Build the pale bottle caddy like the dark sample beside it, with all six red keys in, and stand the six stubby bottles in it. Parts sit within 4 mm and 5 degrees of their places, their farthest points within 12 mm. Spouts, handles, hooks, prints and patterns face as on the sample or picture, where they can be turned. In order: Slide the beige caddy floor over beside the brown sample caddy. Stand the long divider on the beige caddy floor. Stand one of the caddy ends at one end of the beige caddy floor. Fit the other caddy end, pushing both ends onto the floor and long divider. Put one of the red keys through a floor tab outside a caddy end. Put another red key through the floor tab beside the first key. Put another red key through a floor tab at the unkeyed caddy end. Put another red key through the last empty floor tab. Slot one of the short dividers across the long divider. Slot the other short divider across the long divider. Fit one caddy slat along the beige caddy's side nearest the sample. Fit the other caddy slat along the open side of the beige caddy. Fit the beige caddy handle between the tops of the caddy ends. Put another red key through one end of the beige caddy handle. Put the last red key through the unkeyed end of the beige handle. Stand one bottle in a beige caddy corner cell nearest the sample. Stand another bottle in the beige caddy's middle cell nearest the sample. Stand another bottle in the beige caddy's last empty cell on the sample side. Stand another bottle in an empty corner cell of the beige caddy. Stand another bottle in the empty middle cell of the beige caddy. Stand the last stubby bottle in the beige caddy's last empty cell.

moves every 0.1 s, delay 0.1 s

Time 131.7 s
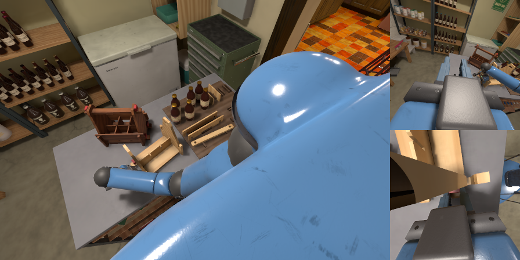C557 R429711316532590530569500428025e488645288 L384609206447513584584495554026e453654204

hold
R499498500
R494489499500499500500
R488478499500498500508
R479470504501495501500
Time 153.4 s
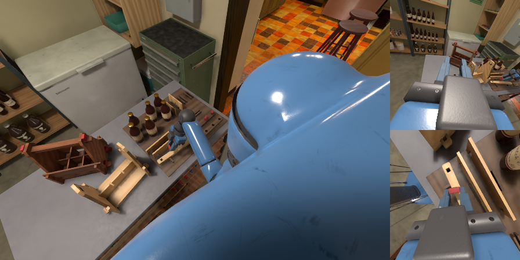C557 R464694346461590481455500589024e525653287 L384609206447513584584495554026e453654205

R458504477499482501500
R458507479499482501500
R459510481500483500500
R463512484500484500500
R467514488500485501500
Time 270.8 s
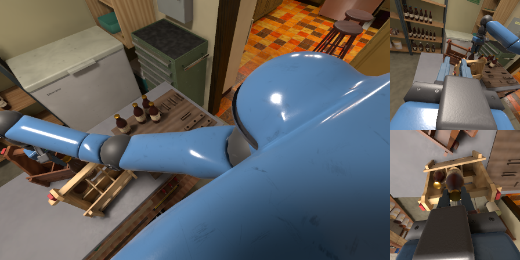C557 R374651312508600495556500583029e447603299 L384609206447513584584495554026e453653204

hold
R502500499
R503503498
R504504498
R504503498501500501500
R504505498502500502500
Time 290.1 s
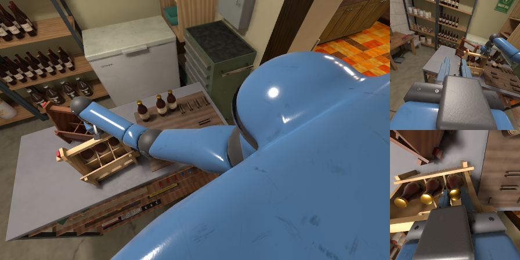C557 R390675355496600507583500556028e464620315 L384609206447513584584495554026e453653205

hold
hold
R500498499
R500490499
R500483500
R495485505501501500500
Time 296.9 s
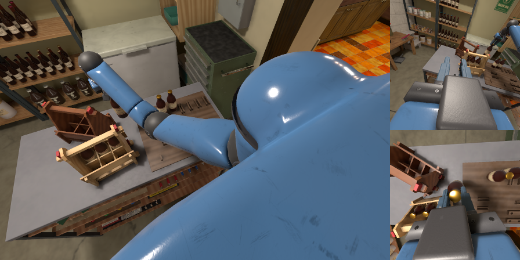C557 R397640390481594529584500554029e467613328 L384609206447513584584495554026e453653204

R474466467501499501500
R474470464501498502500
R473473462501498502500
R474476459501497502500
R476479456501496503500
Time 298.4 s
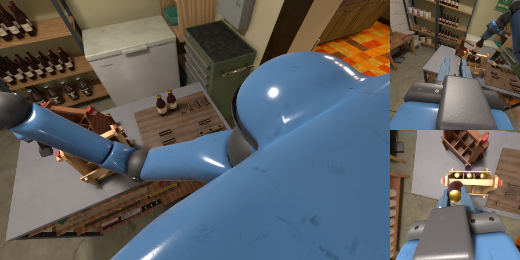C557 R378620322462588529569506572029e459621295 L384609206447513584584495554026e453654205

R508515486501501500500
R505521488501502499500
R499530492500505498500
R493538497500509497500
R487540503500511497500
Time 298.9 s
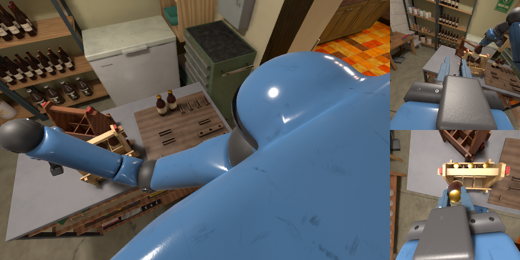C557 R381632315465588531572504570029e465628290 L384609206447513584584495554026e453654204

R485537507500510497500
R487527508499508497500
R490517507499506498500
R495507504500503499500
R499501501
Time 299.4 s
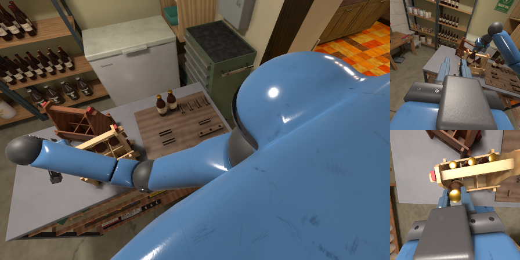C557 R375649318475590535582500557029e463626289 L384609206447513584584495554026e453653204

hold
hold
R501498499
R501499499500501500500
hold
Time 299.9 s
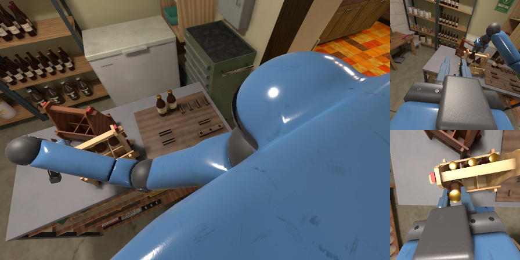C557 R373651319476590536583500556029e462625289 L384609206447513584584495554026e453654205

R500498500
hold
R500500500
R499503501
R499504502
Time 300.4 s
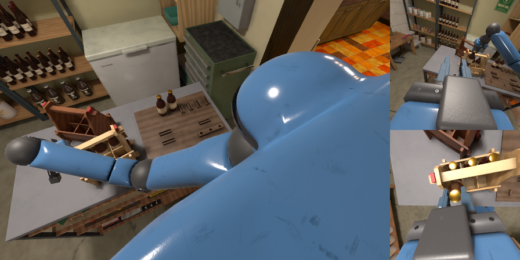C557 R373651319477590536583500555029e462625289 L384609206447513584584495554026e453654204

R499504502
R499506502499500499500
R498508503498500498500
R498507504497500498500
R499508504
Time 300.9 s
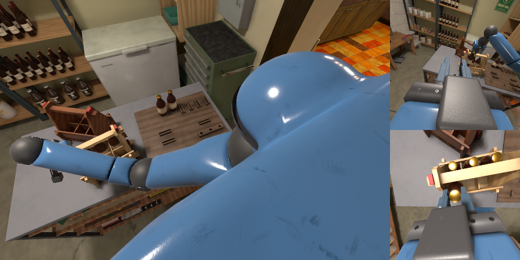C557 R372655320478591534583499555029e461624290 L384609206447513584584495554026e453654204

R499507502499500499500
R499506501499500499500
R499506501498500499500
R500510502498500499500
R500517501
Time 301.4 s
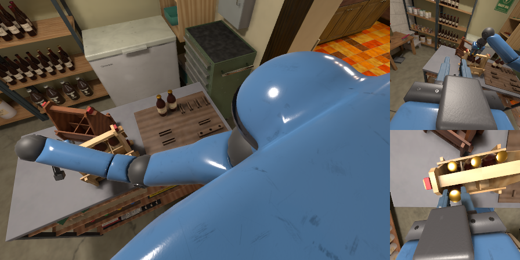C557 R371661322481593531583499555029e460623292 L384609206447513584584495554026e453654204

R500523501
R501523500
R501519500
R501515499
R501511499
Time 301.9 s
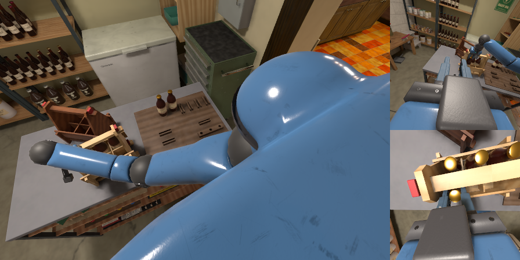C557 R371672322481594530583499555029e461624292 L384609206447513584584495554026e453653204

R501505499
hold
hold
R501500500499500500510
R501500500499500500505
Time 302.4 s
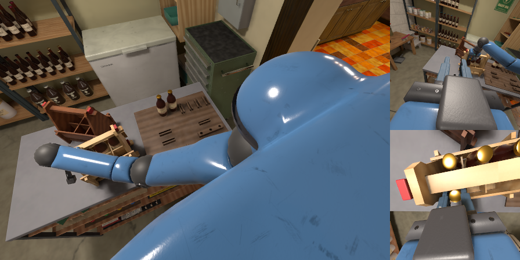C557 R371676322481593530583499555029e461624292 L384609206447513584584495554026e453653204

hold
hold
hold
R500500500
R500498500
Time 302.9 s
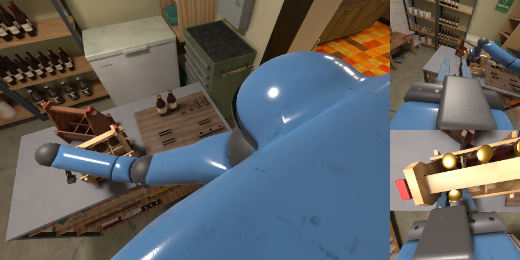C557 R371676322481594529583500555034e461624293 L384609206447513584584495554026e453653205

R502489497
R506479494
R512475498501500500500
R518474505501500500517
R526474514
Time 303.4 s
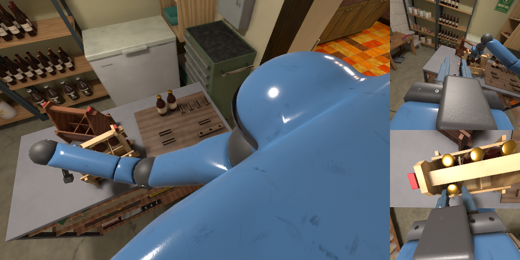C557 R375667321480593530583500555034e463626292 L384609206447513584584495554026e453654205

R532474522501501500500
R533476530502501500500
R531478536502500500500
R529481539502500500500
R527484541502501500500
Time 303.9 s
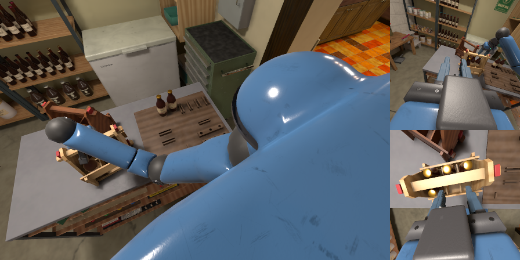C557 R391653336480593532583499555051e471633297 L384609206447513584584495554026e453654204

R526488543502501500500
R527491544502500501500
R527495544502500501500
R528500544502501501500
R528505543502501501500
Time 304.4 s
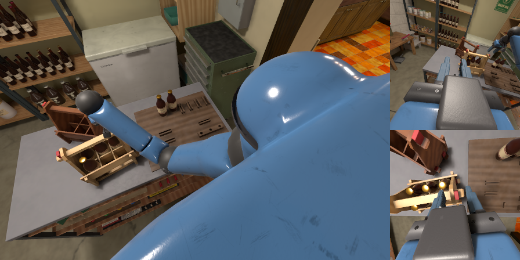C557 R406648360478591535584499555051e478636307 L384609206447513584584495554026e453654205

R528507542502500502500
R528509542502500502500
R529511542
R529512541502501501500
R528513541
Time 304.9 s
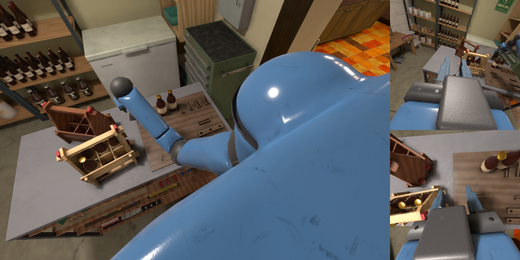C557 R421653384476590538584500554051e488638315 L384609206447513584584495554026e453654205

R528515540502500501500
R528515540502500502500
R527517540
R526518539502500501500
R524519536
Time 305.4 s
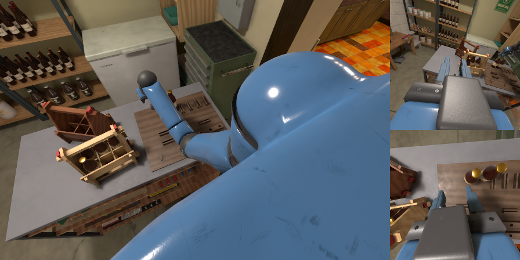C557 R437663406474588540584500554051e496638322 L384609206447513584584495554026e453654205

R521518532502501501500
R515513524
R510509516
R505505508
R502501503
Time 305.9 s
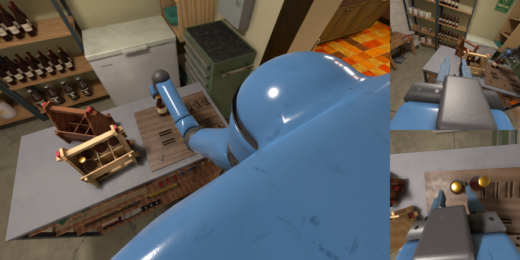C557 R445671420473587542585500553051e500637328 L384609206447513584584495554026e453654204

hold
hold
hold
R499506503
R497512506
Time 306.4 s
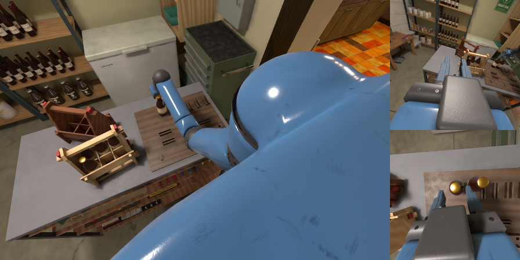C557 R445671421473587542585500553051e500637328 L384609206447513584584495554026e453654205

R496514507
R496514506
R496513506
R497510505
R499505503
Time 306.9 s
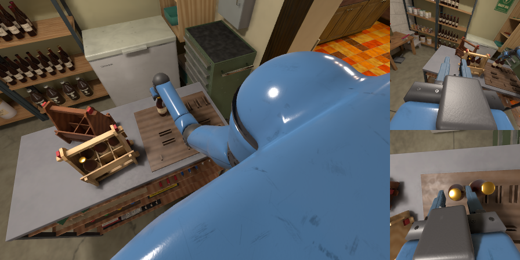C557 R443678424473587542585500553051e499635330 L384609206447513584584495554026e453654204

R500502500
hold
R500500500500500500460
R500499500500500500460
R500499500500500500460
R500500500500500500460
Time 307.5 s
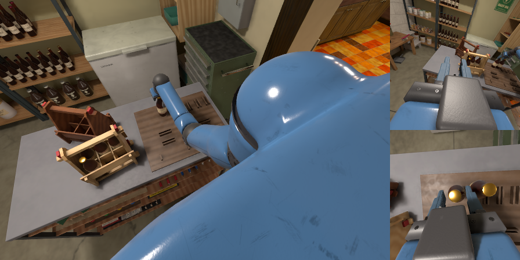C557 R443679425473587542585500553048e499634331 L384609206447513584584495554026e453654205

R500500500500500500466
hold
R500499500
R500495500
R500489500
R500485500
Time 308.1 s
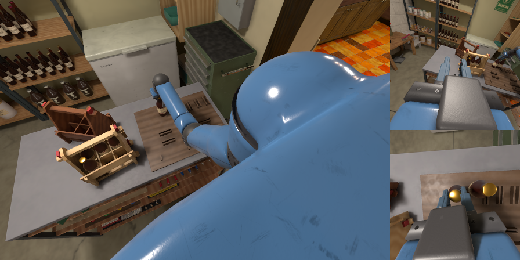C557 R443679425474587542585500553028e499634331 L384609206447513584584495554026e453653204

R501487500
R501491499
hold
hold
hold
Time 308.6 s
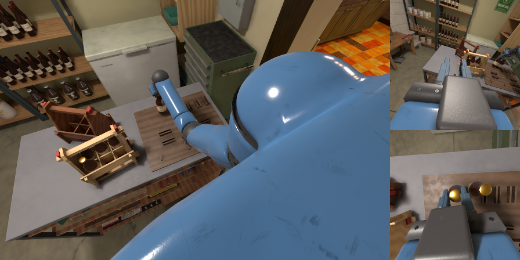C557 R443674425474587542585500553028e499634331 L384609206447513584584495554026e453654204

R499494487501499501500
R498489474
R497485462
R496481455501500501500
R494481451502500501500
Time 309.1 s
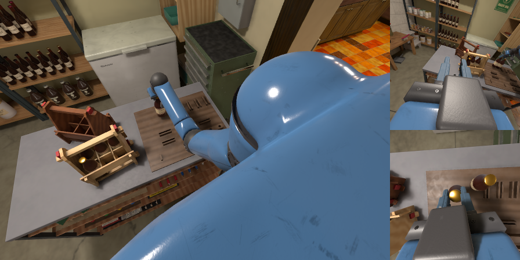C557 R442671415473586542584500554028e500639324 L384609206447513584584495554026e453653204

R494481451
R493482451
R492482452500499501500
R491482452
R490481451
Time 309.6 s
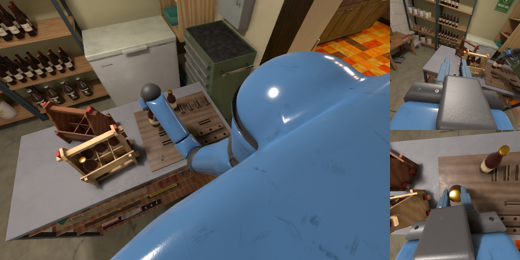C557 R439661388472585544584500554028e503646309 L384609206447513584584495554026e453653204

R490482451
R490483451
R489485451
R488486451
R487488450
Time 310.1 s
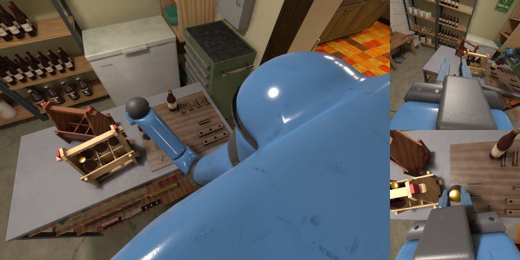C557 R433653362471585544584500555028e504649299 L384609206447513584584495554026e453654204

R484489451
R479491453
R473493457
R465495464
R460498471
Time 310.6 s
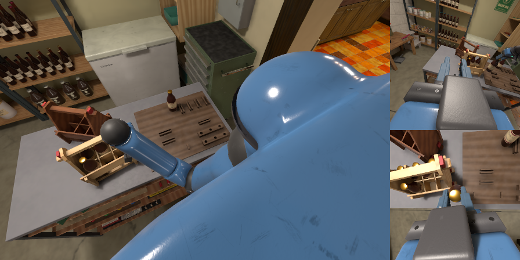C557 R423648336471585544584500554028e499649291 L384609206447513584584495554026e453654204

R455501481501499501500
R452502490502499502500
R453503496503500502500
R459503500503500502500
R469502501502499501500
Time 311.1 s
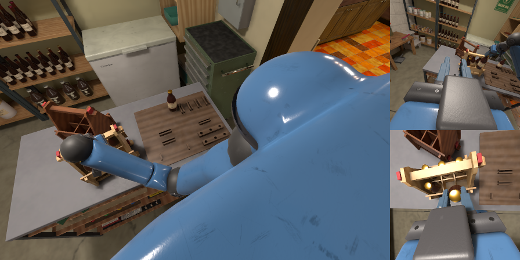C557 R399649327470583546584500555028e484642289 L384609206447513584584495554026e453654204

R479500502502499501500
R489499502
R497499500
R500498500
hold
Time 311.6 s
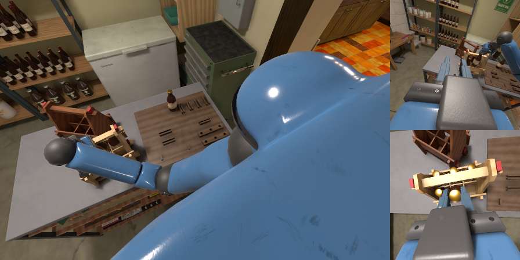C557 R388651328469582548583499555028e477638289 L384609206447513584584495554026e453654204

hold
hold
R499500501
R498502503
R498503505
R499504505
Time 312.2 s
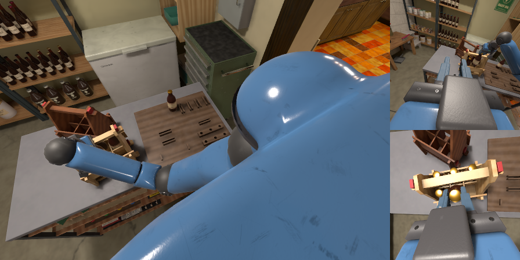C557 R387651328468582548583500555028e477638290 L384609206447513584584495554026e453654204

R498506504498500499500
R498508504497500498500
R498508504497500498500
R498508502
R499507501499500499500
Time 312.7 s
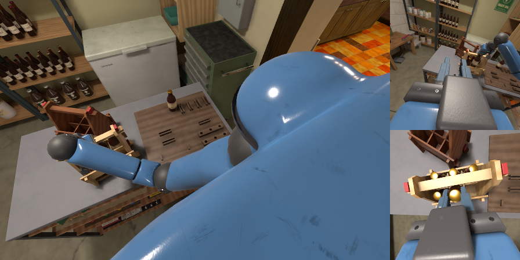C557 R386656331471584545583500555028e476637292 L384609206447513584584495554026e453654204

R500506501498500499500
R499507502498500499500
R499510502499500499500
R499517501
R500522500
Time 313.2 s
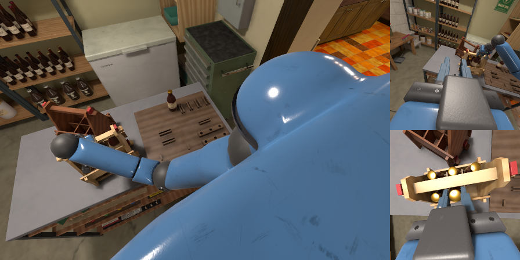C557 R385661332472586543583500555028e475637293 L384609206447513584584495554026e453654204

R501523499
R501520499
R501516499
R501511499
R501505499
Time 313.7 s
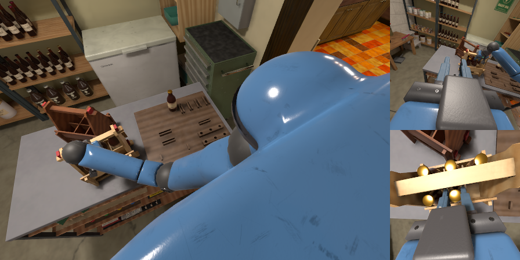C557 R385674332472586543583499555028e478638292 L384609206447513584584495554026e453654204

hold
hold
R500500500499500500510
R500500500499500500506
hold
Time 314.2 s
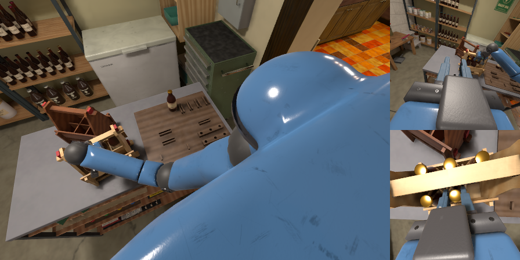C557 R385675333472586542583500555028e478639292 L384609206447513584584495554026e453654205

hold
R502494497
R505483492
R510478491
R515480494
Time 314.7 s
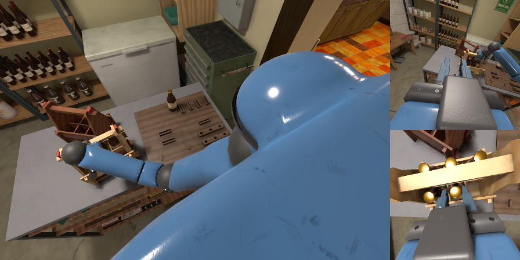C557 R386670330472586542583500555034e479639292 L384609206447513584584495554026e453654204

R524485501500500499517
R534489510499500499500
R542491517498500499500
R546489520498500498500
R547490524498500498500
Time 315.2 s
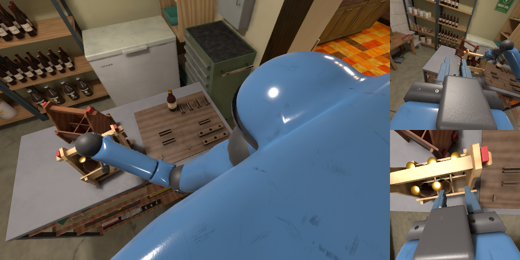C557 R403663334473588540583500556051e488644292 L384609206447513584584495554026e453654205

R544492529498500499500
R540494534
R536497538499500499500
R533500542
R530502545
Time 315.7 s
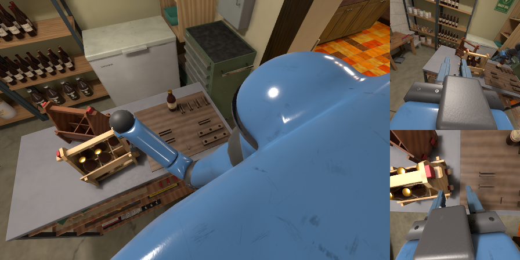C557 R426660353474589537583501556051e500648297 L384609206447513584584495554026e453654205

R527503546499501499500
R525505547
R523506548499501499500
R522507548499501498500
R521507548
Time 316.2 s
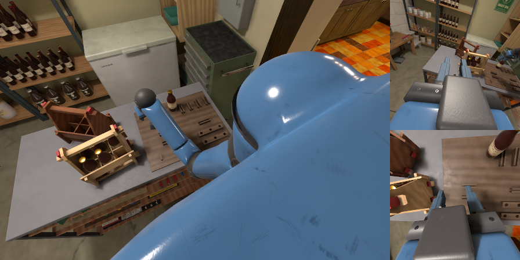C557 R440662379476590535583501555051e503647306 L384609206447513584584495554026e453654205

R520508548499501499500
R520508548498501499500
R520507549498500499500
R519507549499500498500
R519507549499501498500
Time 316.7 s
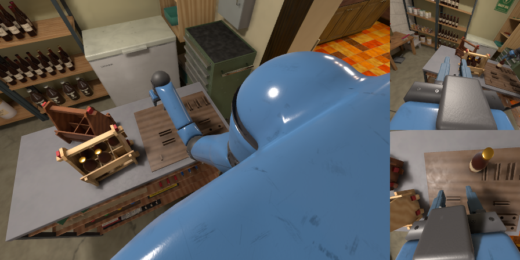C557 R451667406478592532584501555051e503641321 L384609206447513584584495554026e453654204

R518507547498501498500
R516507543498501499500
R513505536499501499500
R509503527
R505502516500500499500
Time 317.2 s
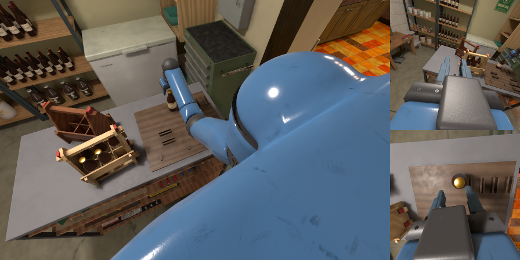C557 R460671429481594529585500553051e502630338 L384609206447513584584495554026e453654204

R502501506
R500499501500500500500
hold
hold
hold
R498509503
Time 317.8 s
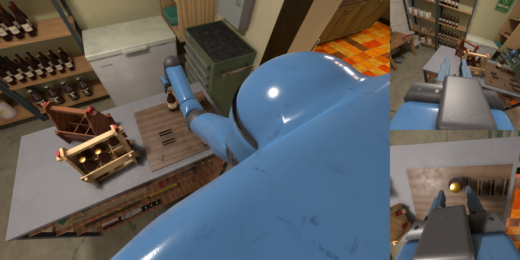C557 R461671432482594529585500553051e502627342 L384609206447513584584495554026e453654205

R496518506
R496520506
R497516506
R498509503
hold
